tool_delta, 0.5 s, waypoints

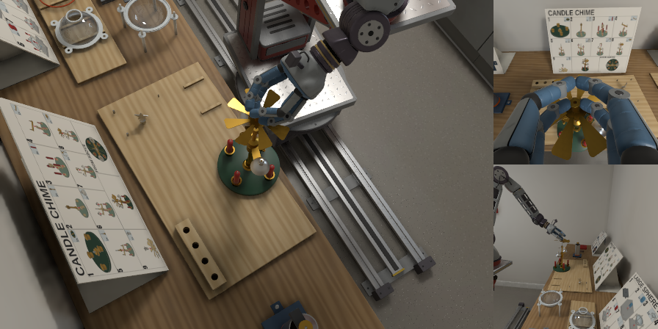R 81 841 476, -72 55 -42, -51 -1 86, 0, tips 18 -7 146, 18 7 146, -18 12 147, -18 -15 146. Base. Camera 1143, 7 92 39, 100 -7 0

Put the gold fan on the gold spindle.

R499502498499504501501t500501499i500497499m500494498r500505498 B500500500
